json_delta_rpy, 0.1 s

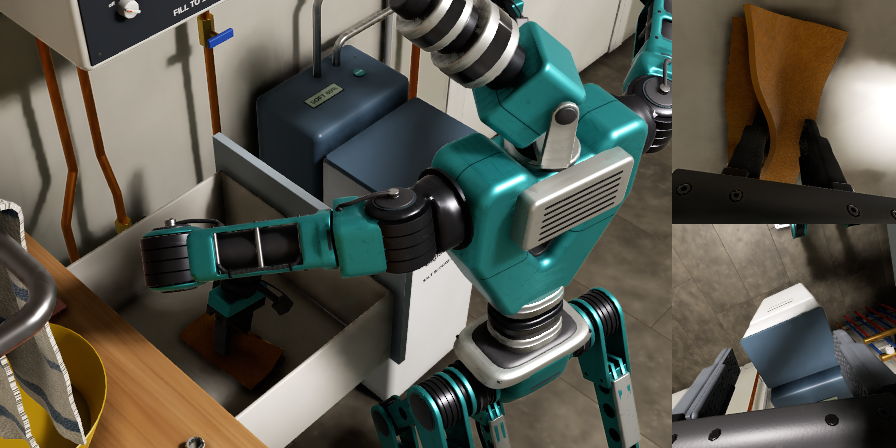R 380 -195 1018, 0 0 -100, 0 100 0, 94. L 342 352 661, -6 24 -97, -28 93 24, 34. Camera -669 788 2041, 59 -38 -71, -54 -84 0

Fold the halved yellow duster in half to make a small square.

{"left": {"position": {"x": 0.2, "y": -0.1, "z": 2.6}}}
